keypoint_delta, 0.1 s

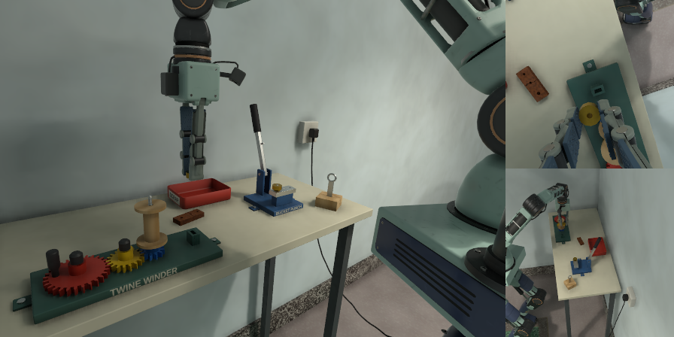R -105 150 524, 0 100 0, 55 0 -84, 23. Camera 316, 1 27 96, 100 -5 0

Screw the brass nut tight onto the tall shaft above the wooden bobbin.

R467495462499500488496501509
